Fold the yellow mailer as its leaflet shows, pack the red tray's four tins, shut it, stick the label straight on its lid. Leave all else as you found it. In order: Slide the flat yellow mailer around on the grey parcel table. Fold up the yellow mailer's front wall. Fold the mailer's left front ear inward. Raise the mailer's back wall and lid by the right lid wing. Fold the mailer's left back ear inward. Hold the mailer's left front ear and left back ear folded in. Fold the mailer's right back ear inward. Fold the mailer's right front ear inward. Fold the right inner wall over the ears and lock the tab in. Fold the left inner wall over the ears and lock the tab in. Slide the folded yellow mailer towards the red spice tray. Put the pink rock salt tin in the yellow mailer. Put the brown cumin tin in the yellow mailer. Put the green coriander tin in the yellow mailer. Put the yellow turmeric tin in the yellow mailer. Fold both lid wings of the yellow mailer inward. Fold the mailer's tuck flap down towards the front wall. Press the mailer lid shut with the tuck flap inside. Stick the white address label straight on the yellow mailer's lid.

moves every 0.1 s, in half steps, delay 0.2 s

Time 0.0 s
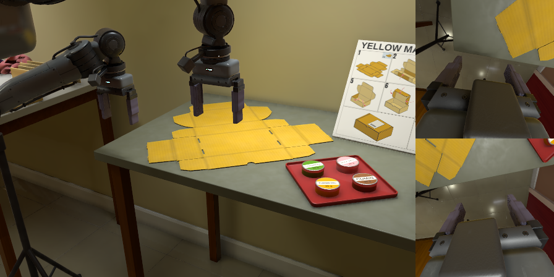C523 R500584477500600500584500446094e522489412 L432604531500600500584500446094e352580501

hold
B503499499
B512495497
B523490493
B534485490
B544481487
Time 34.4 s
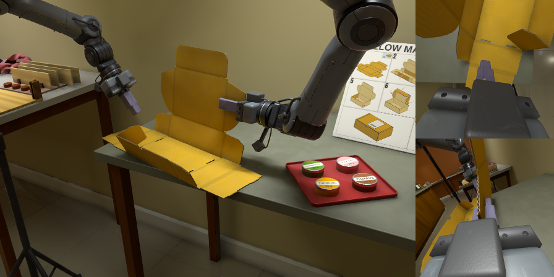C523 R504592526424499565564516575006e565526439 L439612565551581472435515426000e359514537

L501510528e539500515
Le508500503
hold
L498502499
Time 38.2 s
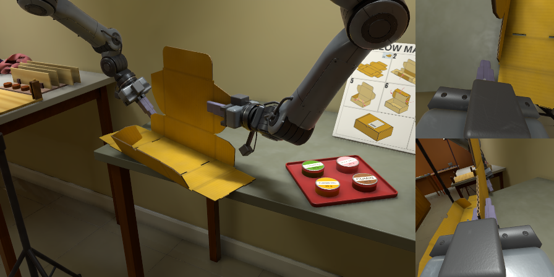C523 R496591520432502573573505568006e567524435 L450622578557577471430527434000e386517545

R494520485493500500500 L464500432497502490500
L473500426500502490500
L487498435511498499500
L499494446521494509500
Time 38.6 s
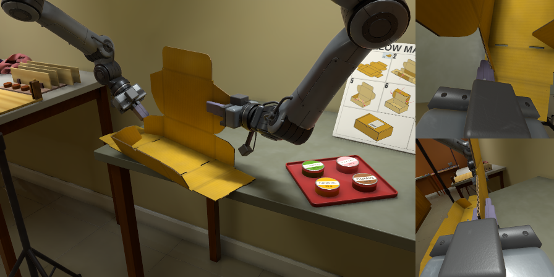C523 R496592520432503573573506568006e567524435 L447622567560573467430529435000e377520541

R497520488 L504490462525490514500
L508490473525488517500
L511490476527488518500
L511490479528486516500
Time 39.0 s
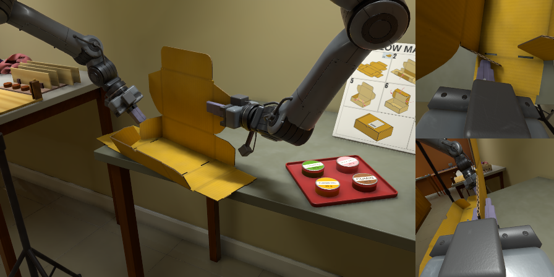C523 R496591520432502573573506568006e567525435 L446621555557580482431535437000e360519533

L510492477527486514500
L511494476527488511500
L526494469525490504500
L544496466522494494500
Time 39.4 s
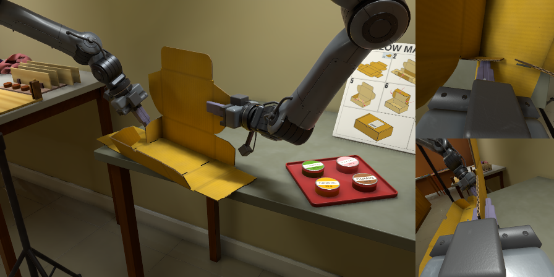C523 R496592520432503573573506568006e567524435 L449619551547588505433540438000e354518529

L561500476519498489500
L565504494514498488500
R497520488 L542504502508500493500
L506498495501500498500
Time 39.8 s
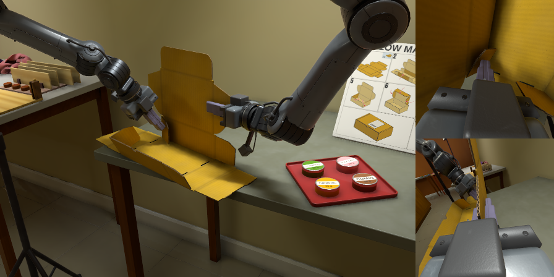C523 R496591520432503573573506568006e567524435 L460618547550584521437552442000e355523525

L473470479497490498500
L451444462492480494500
L444438457488476493500e438452493
L451446465486474492510
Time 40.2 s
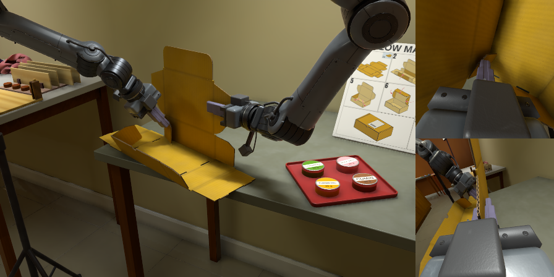C523 R496592520432503573573506568006e567525435 L460613544552582524442554439000e355525524

L466466479487472490508
L477488487486470492511
L484498495485470491500
L488502499485470491512
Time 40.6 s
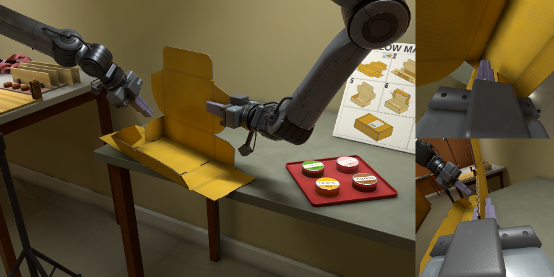C523 R496592520432503573573506568006e567524435 L451603538552581527460551423000e343516521

L488504499486470492500
L488504499486468492505
L487504497485468491500
L490502500487470490505
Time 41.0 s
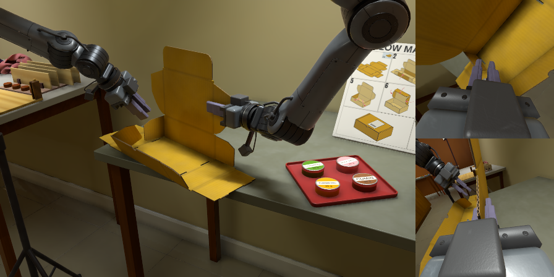C523 R496592520432503573573506568006e567524435 L449603538550581530483543411020e341515519

L488502499486470492500
L488504499485470491505
L487504500486470492500
L487504500486470492505
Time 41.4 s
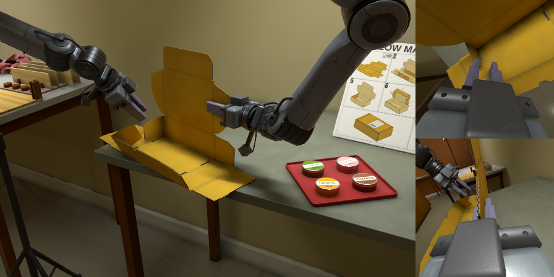C523 R496592520432503573573506568006e567525435 L447604539549581533508533406030e340516516

L488504499485470491500
L490502500486468492505
L488502499486468492500
L487504497486470492505
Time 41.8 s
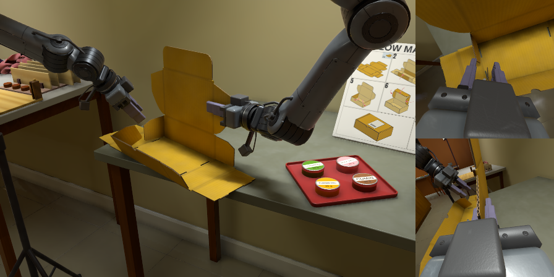C523 R496592520432503573573506568006e567524435 L444604540546581535532521408040e339517514

L487504500486470492500
L488504499486470489505e498500496
L487504500486470489500e497498498
L487504500486472492500
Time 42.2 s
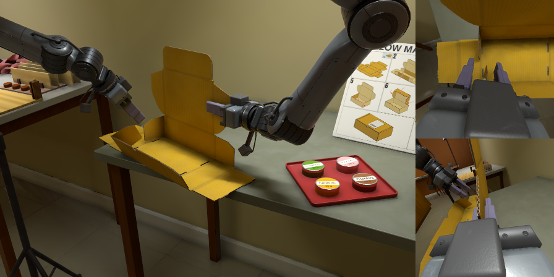C523 R496592520432503573573506568006e567524435 L442605540544582537554509417050e338517512

L491502498492482497500
hold
hold
L500500497
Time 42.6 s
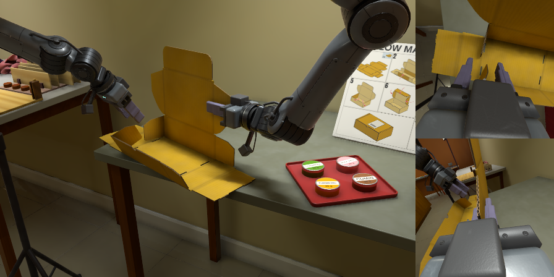C523 R496592520432503573573506568006e567524435 L440605540541583538568500427051e338517511

L500508497
L501544498
L503580502498502499500
L506590502
L508580506500500500495
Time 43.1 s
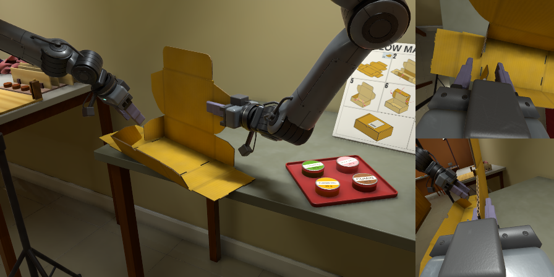C523 R496592520432503573573506568006e567524435 L441609541541583538568500427051e339520510

L513552513
L519522517499500502493
R497520485 L517512518
R495518484 L513510515
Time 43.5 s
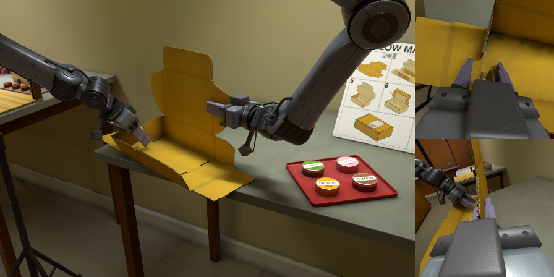C523 R496592520432503573573506568006e567524435 L444625543542583537567499426051e347529507

R493518482 L509510515
R496518482 L507510513
R498518483 L502508507501502498497
hold
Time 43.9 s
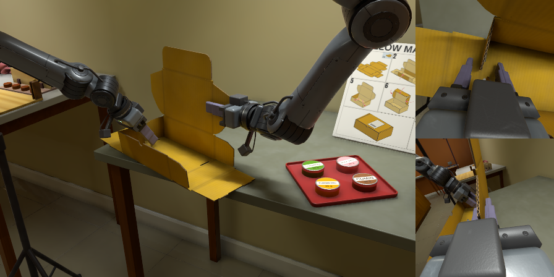C523 R495592519432504573573506568006e568524435 L448627547541583537568499426045e351531509

hold
L496504495500500500460
L496504495500500500460
L496502495501500498473
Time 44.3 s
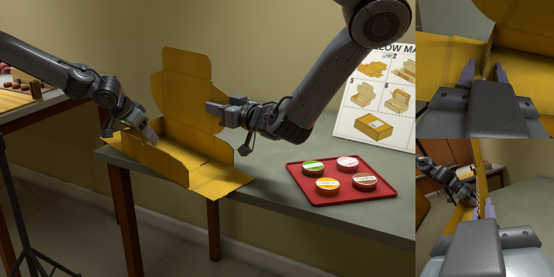C523 R495592519432504573573506568006e568524435 L449627549542583537567499426042e352532509

L498504493
hold
hold
hold
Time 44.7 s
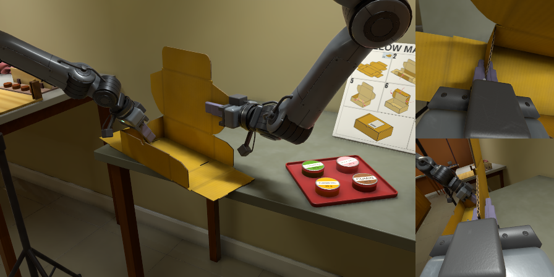C523 R495592519432504573573506568006e568524435 L449627549541583537567499426007e352532509

hold
R502512494498500506500 L499504494501498498500
R508506506498500509500e490510507 L501502496501496498500e503500502
R520506520496496512500 L504502498500492500500
R533504536492492517500 L509502502500488500500
R542506547489488517500 L516502505503484500500
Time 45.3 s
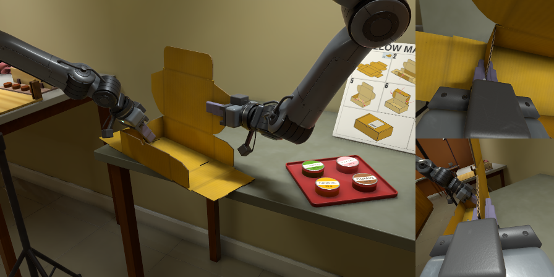C523 R496592520431504572572510569006e568524435 L449627549541583537568499427006e352532509

R544506551489488517500 L518504506503484500500
R537506546489490517500 L516504505500486500500
R529506538492492514518 L512504504501488498500
R517504523497498508500
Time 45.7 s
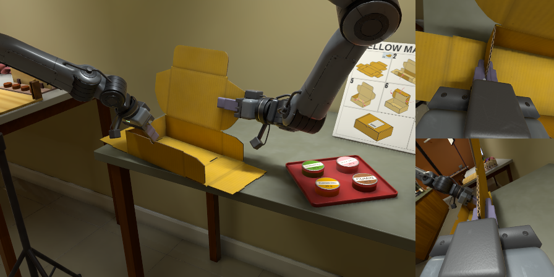C523 R504592529423503564562527573006e566524440 L451627550537583541576499435006e355535508

L504504498502498501500
hold
hold
R502500501503502502500
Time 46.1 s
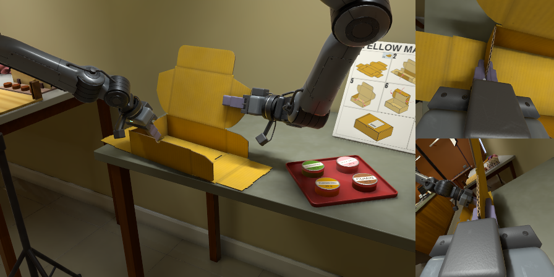C523 R506593533421503561559533574013e564525443 L453627550535583543578499438006e357536507

R507500498
R538502476498500503500 L500508497
R572502452492500507500 L498510499
R588504441488502509500 L500510497
